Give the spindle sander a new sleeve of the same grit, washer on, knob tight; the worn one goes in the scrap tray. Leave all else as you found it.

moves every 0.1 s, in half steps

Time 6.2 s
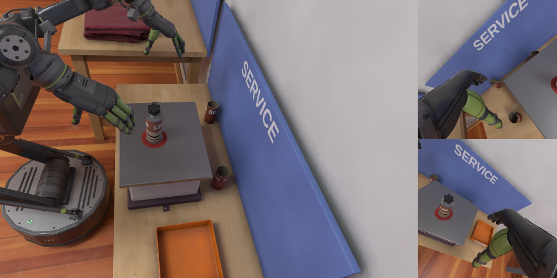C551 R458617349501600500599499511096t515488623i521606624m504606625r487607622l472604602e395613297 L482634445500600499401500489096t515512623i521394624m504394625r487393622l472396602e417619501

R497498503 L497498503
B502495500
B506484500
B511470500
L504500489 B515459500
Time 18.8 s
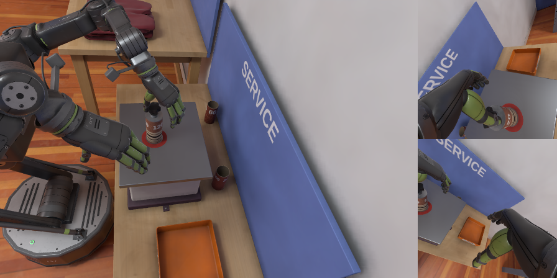C551 R469617324501600500599499511096t515488623i521606624m504606625r487607622l472604602e407613272 L487647383500600500412500547083t516507623i521408626m504409625r487408622l472408608e433615462

L537500493500514500500t502492501
L536498512500516500500t498491501
L526498527499516497500t494492501
L514498540501516498500t491495500
L500500545500516500500t489501499
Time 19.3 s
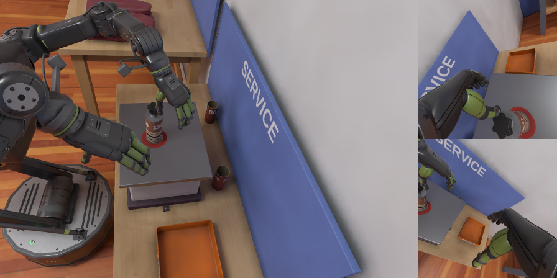C551 R470618324501600500599499511096t515488623i521606624m504606625r487607622l472604602e407613273 L494647383500600500420500560065t523488625i521408626m504409625r487408622l472408608e435619461

L482502540500516500500t488508499
L466502527500516500500t492513499
L457500516500516500500t498514499
L468498516t502512499
L481498521t504508500
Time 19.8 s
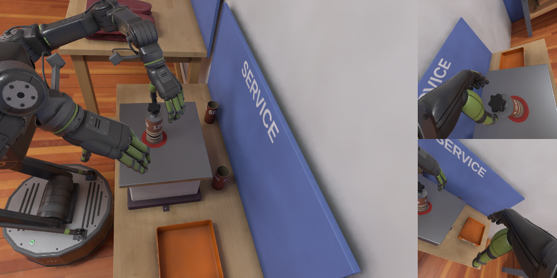C551 R469617324501600500599499511096t515488623i521606624m504606625r487607622l472604602e407613272 L487647391500600500428500570078t510501623i521408626m504409625r487408622l472408608e433621470

L473498520t504502501
L458500514t504497501e485490528
L467498507t503495501
hold
L497498501
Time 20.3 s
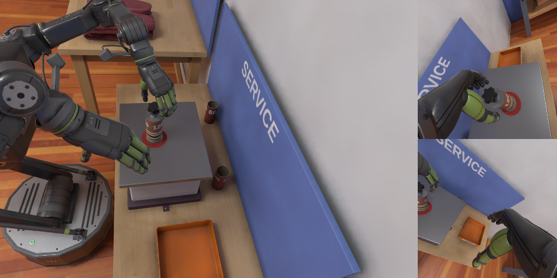C551 R469617324501600500599499511096t515488623i521606624m504606625r487607622l472604602e407613272 L481647393500600500428500570075t515499625i521408626m504409625r487408622l472408608e430619475

hold
L497498501500502500500t500495500i500504500m500506500r500506500l500506501
L499496502500508500500t500489500i500510500m500512500r500512500l500512501
L500496500500516500500i500510500m500512500r500512500l500511500
L501498498498520499500t500490500i500510500m500512500r500512500l500507499
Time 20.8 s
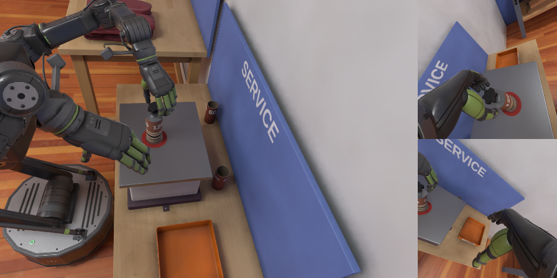C551 R470617324501600500599499511096t515488623i521606624m504606625r487607622l472604602e407613272 L481647392500600500434500575054t515489625i521418626m504420625r487420622l473421609e431620475

L501498498498518499500t500490500i500511500m500512500r500512500l500509499
L500498500500510500500t500491500i500512500m500512500r500512500l500512500
L497498501500504500500t500490500i500513500m500511500r500511500l500511500
Lt500489500i500507500m500505500r500505500l500505500
L497498501500496500500t500499500m500501500r500505500l500504500
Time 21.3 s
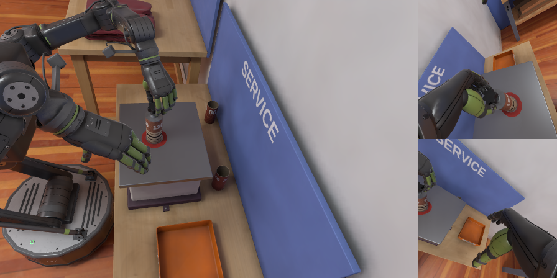C551 R470617324501600500599499511096t515488623i521606624m504606625r487607622l472604602e407613273 L481647392500600500439500580031t514479625i522432626m504434626r487435622l473433609e431622475

L499498504500474500500t501494498i499505498m500502499r500504500l500503500
L497500503500450500500t502487496i499508497m500504498l500503500
L497498503500426500500t503484496i499509497
L497496503500410500500t502488498i500507498
L497496503500402500500i500508498
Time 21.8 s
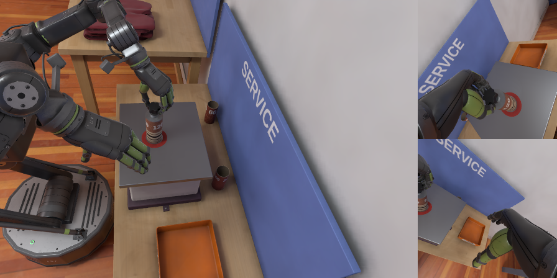C551 R470617324501600500599499511096t515488623i521606624m504606625r487607622l472604602e407613272 L481647392499600500404499529030t514478624i522432625m504435625r487439622l472437609e429613472

L496496500501400498500t503486497i499509498
L496496500501400498500t504484497i499510498
L497494501500400500500t504483496m500504499
L498494499500400500500
L498494499501404498500t505483496i499510497
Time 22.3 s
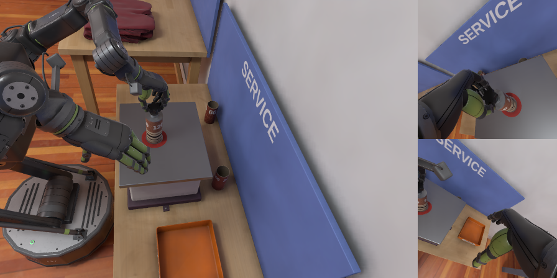C551 R470617324501600500599499511096t515488623i521606624m504606625r487607622l472604602e407613273 L481647392500600500420500440029t513478624i521432626m503435625r487439622l472437609e428603450

L498496499501416498500
L498496499500436500500
L497494501499464502500
L497492503t501485497i500512497
L497492503t500487498i500511498m501503499
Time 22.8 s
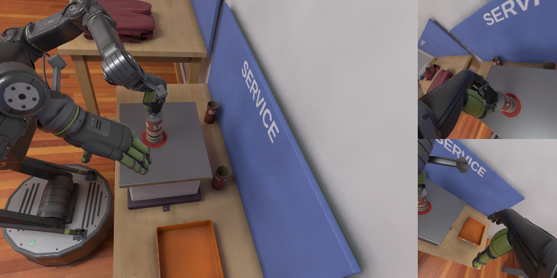C551 R470617324501600500599499511096t515488623i521606624m504606625r487607622l472604602e407613273 L481646392500600500450500414029t516477624i521431626m503435625r487439622l472437609e428604436

Lt500490498i500509498m501502499
Li499509498
hold
Rt500505501i500495501m500494500r500494500l500496502 L497498503
Rt500512501i500488501m500488500r500488500l500491505 L493490506500504500500
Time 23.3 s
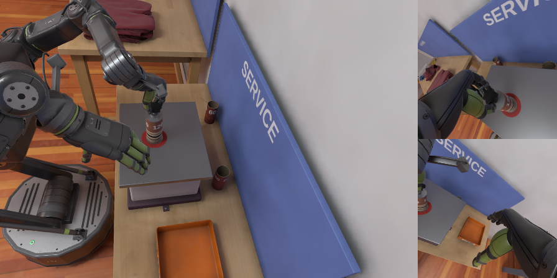C551 R470617324501600500599499511096t515491624i521602625m504603625r488603622l472602604e407613273 L481646392500600500449500414030t515478624i521432626m504435625r487439622l472437609e428604436

Rt500512501i500486501m500488500r500488500 L491482512500508500500
Rt500512500i500489500m500488500r500488500l501494503 L486486520500514500500
Rt500512500i500489500m500488500r500488500l501491503 L479494526500522500500e491480546
Rt500512500i500489500m500488500r500488500l501490502 L478500530500528500500e485474556
R498498506t500512500i500489500m500488500r500488500l500488501 L476504534500532500500e481474559
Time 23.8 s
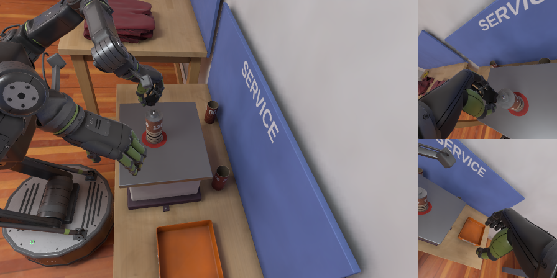C551 R470617324501600500599499511056t515511624i521582626m504583625r488582622l473586609e407613273 L476644398500600500433500426030t515478624i521432626m504435625r487439622l472437609e426599447

R501506520t500511500i500488500m500488500r500488500l500488500 L477510532499534502500e482486562
R506514541500498500500t500510500i500488500m500488500r500488500l500488500 L476514529499534502500
R509524564500494500500t500509500i500494500m500495500r500495500l500495500 L478516528500534500500t500488497
R511528582500490500500t500502500i500496500m500496500r500496500l500495500 L479518526500536500500
R512532591500488500500t500503500 L480522524500536500500
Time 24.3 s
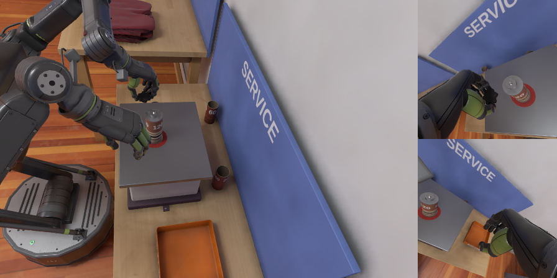C551 R472623337500600500599500515032t515523625i521570626m504571625r488571622l473574609e412611277 L471648405500600500414500449030t514478624i521432626m504434625r487439622l472437609e422599465

R513534593501484498500t500503499i500497499l500497500e533484532 L482524525500536500500t501489498
R512534591501480498500t500502500i500500499m500499500 L483526521499534502500
R512534591501480498500 L482528519499534502500e499532553
R513534589501480498500i500501501 L482530519500536500500e499538553
R514534591501480498500 L484532519500536500500
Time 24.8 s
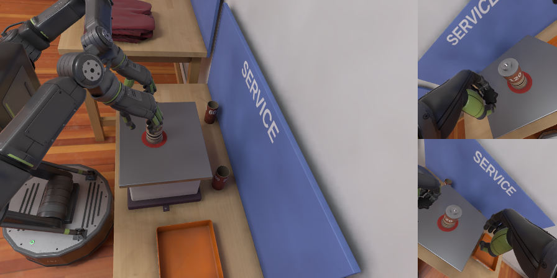C551 R476633363501600500595499532029t515525624i521569625m504569625r488569622l473571609e423608287 L467656410500600501402500481030t514478624i521432626m504434625r487439622l472437609e420606480

R513534593501480498500 L484534519500534500500
R512534591503482499500 L486534518500534500500
R512532586503486499500 L487538516500536500500
R511530582501490498500e533496558 L485542516499536502500
R509524564 L485546516499534502500
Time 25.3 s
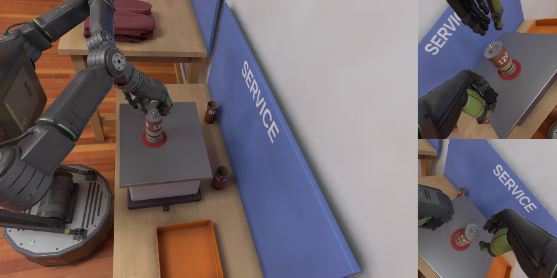C551 R480643389502600501588498547029t515525625i521568626m504569625r488569622l473571609e434608303 L463668415499600501402499518030t514478624i521432626m504434625r487439622l472437609e417616493

R505516543 L485550516500534500500
R501506520 L489548513498528499500
L490542509498522499500
R499498497 L492532503500512500500
L496524500t503489498m500503499
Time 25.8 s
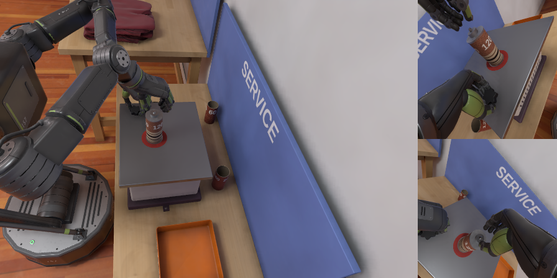C551 R481645393502600501589498546029t515525625i521568626m504569625r488569622l473571609e436607308 L461680418500600501407500538030t514478624i521432626m504434625r487439622l472437609e415626501

L498512499
hold
Lt502486497i499510497
Lt502485497i499511497m500503499
Lt502484497
hold
R496496499
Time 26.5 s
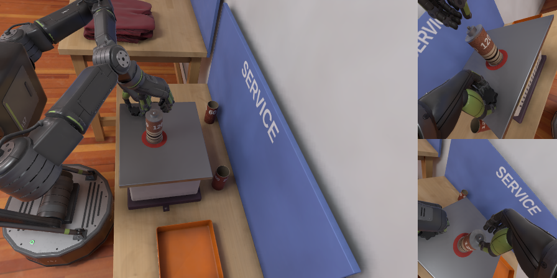C551 R481645393502600501589498546029t515525625i521568626m504569625r488569622l473571609e436608308 L461681418500600500407500538029t515478624i521432625m504435625r487439622l472437609e415627501

hold
hold
hold
R498508499499498502500 L500502500t501492499i500506499m500502500
R497518501 Lt500499500i500501500m500501500
R497522501 Lt500502500i500498500m500498500r500498500l500498500
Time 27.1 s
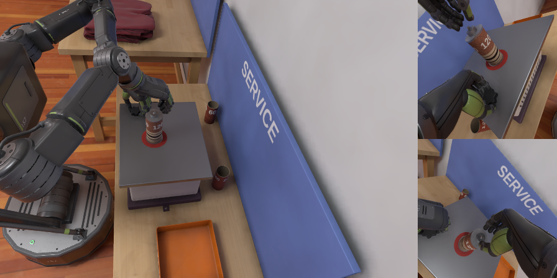C551 R480647393501600501588499547029t515525625i521568626m504569625r488569622l473571609e437608308 L461681418500600500407500538030t515479624i521432626m503435625r487439622l472437609e415627501

R498520499 L498498499t500504500i500495500m500495500r500495500l500495500
R499520497 L498482499t500509500i500488500m500489500r500487500l500487501e497484497
R496518499 L497466501t500520499i500478499m500476500r500473500l498476500
R496510499 L499470513501498498500t500527499i500471499m500469500r500470501l499470495
R498502499 L504484529500496500500i500480500m500474500r500472500l500480495
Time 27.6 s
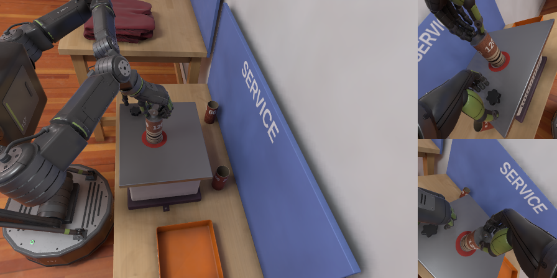C551 R480652393501600501588498547029t515525624i521568626m504569625r488569622l473571609e438610307 L461677419500600501407500538064t515494624i521413626m503417625r487418622l471416610e413624502

Ri500500499 L509498555500490500500m501485500r500484499l502488495
L513506578500484500500i500497500r500492499l501494497
L512510586500478500500l500496498
L512508584500472500500
L509510564500472500500
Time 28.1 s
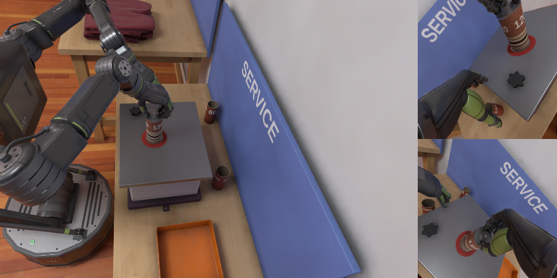C551 R480652393501600501588499547028t515525624i521568625m504569625r488569622l473571609e438610307 L464678437500600500403500523096t515510623i521398625m504396625r487395622l472398603e402629512

L507512542500474500500i500498499
L508520529500476500500e494502504
L510532523500476500500
L515556527500478500500
L519578533500480500500
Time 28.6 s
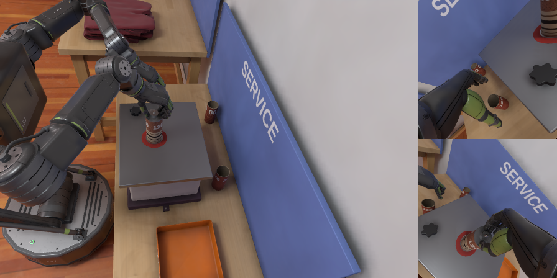C551 R480652393501600501588499547028t515525624i521568625m504569625r488569622l473571609e438610307 L467685448500600500400500499096t515510623i521400626m504396625r487395622l472397603e400633513

L520584536501486498500
L519582533501492498500
L514564525
L509542516
L503518508
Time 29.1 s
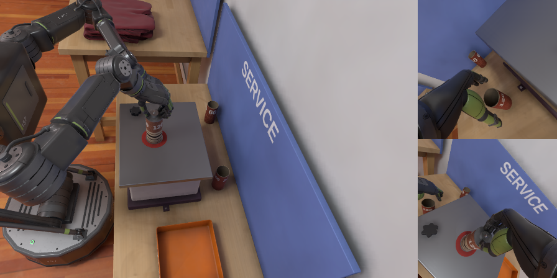C551 R480652393501600501588499547028t515525624i521568625m504569625r488569622l473571609e438610307 L473707458500600499400500490096t515510623i521400626m504396625r487395622l472397603e400642515

hold
hold
hold
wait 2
L500498496
hold
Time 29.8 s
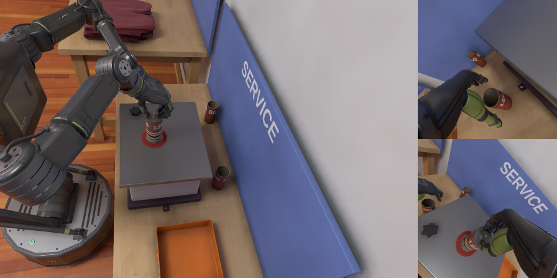C551 R480652393501600501588499547028t515525624i521568625m504569625r488569622l473571609e438610307 L473707458500600499400500490096t515510623i521400626m504396625r487395622l472397603e400642515

hold
L499496497
hold
Rt500505500i500496501m500495500r500495500l500495500 L501498498502498501500t500491501i500501499m500505500r500505500l501504502
Ri500492501 L504508500t500485501i500507499m500511500r500511500l501509504
Rt500505500i500496500m500495500r500495500l500495500 L507520503t500486501m500512500r500511500
Rt500505500m500495500r500495500l500495500 L506530502t500489500i500506498m500512500r500511500l500507503e508504495
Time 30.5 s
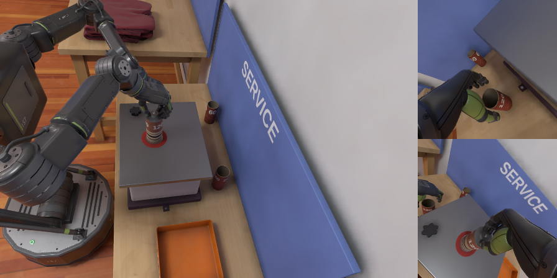C551 R480652393501600501588498547021t515528625i521564626m504564626r488564622l472566609e438610307 L474709458500600500401500489075t515497625i521408626m504406625r487405622l473405607e402643514

Rt500506498i500495498m500499499r500494500l500493500 L502534501t500489500i500508499m500512500r500511500l500513502e508506497
Rt501512496i500491498m500498498l500495500 L500530500t500488500i500512500m500512500r500511500l500517502
R498500499t502517494i499489497m500496498 L498526499t500489500i500513500m500512500r500512500l500514501
R498488499 L496516499t500492500i500512500m500507500r500511500l500505500
R498474499r500499500 Lt500498499i500499500m500500499r500504500l500499500
